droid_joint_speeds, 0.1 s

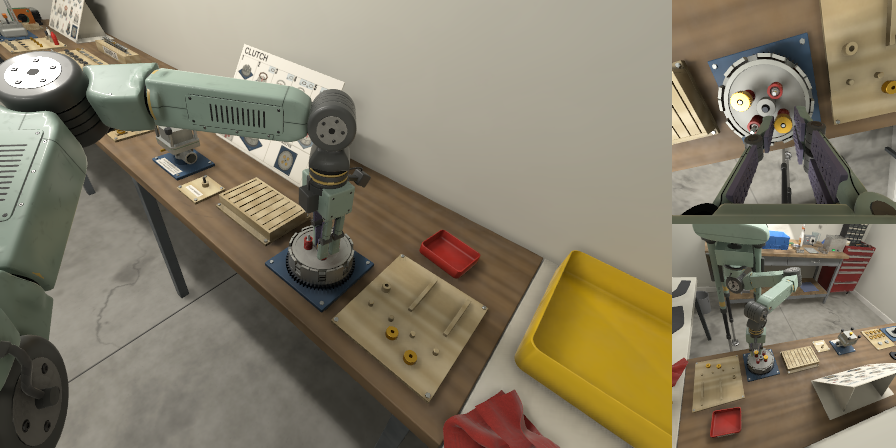R joints -68 109 86 110 71 87 -35, 676 90 102, 0 0 -100, -11 -99 0, 24. Torso joints 618. Base. Camera 378 -246 547, 52 54 -66, 76 -64 8

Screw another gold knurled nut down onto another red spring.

[-0.03, -0.08, -0.07, 0.02, 0.05, 0.07, -2.25, 0.80, -0.009, 0.000, 0.000, 0.00]
